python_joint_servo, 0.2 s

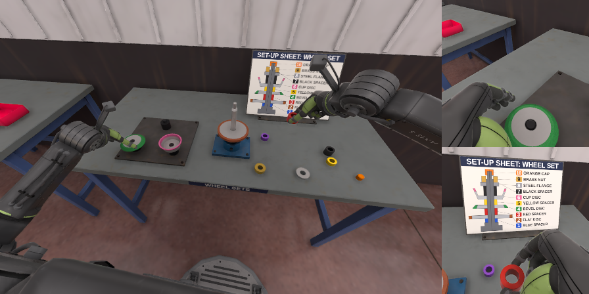R joints 89 50 -78 112 -124 73 -80, 551 -148 1023, 21 45 -87, 91 -42 0, 19, tips 15 23 124, 15 69 125, 6 44 66, -10 41 60, -21 41 54. L joints 0 58 7 118 28 -80 94, 471 456 891, 45 -21 -86, -41 -91 1, 96, tips 15 12 123, 21 -105 124, 4 -106 125, -12 -107 121, -28 -105 102. Torso joints 371. Base. Camera 99 14 1339, 66 11 -74, 17 -99 0
right.servo_j([1.549, 0.875, -1.355, 1.961, -2.161, 1.279, -1.404])
right.gripper.move(0.019)
right.move_thumb(0.015, 0.023, 0.124)
right.move_index(0.015, 0.069, 0.125)
right.move_middle(0.006, 0.044, 0.066)
right.move_ring(-0.010, 0.041, 0.060)
right.move_little(-0.021, 0.041, 0.054)
left.servo_j([0.002, 1.010, 0.122, 2.055, 0.484, -1.398, 1.637])
left.gripper.move(0.096)
left.move_thumb(0.015, 0.012, 0.123)
left.move_index(0.021, -0.105, 0.124)
left.move_middle(0.004, -0.106, 0.125)
left.move_ring(-0.012, -0.107, 0.121)
left.move_little(-0.028, -0.105, 0.102)
torso.move(0.371)
base.move(0.000, 0.000, 0.000)

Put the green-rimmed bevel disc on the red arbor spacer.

right.servo_j([1.582, 0.739, -1.343, 1.880, -2.131, 1.290, -1.435])
right.gripper.move(0.003)
right.move_thumb(0.015, 0.029, 0.123)
right.move_index(0.016, 0.064, 0.124)
left.servo_j([-0.051, 1.005, 0.169, 2.025, 0.472, -1.368, 1.631])
left.move_index(0.021, -0.105, 0.125)
left.move_middle(0.004, -0.107, 0.125)
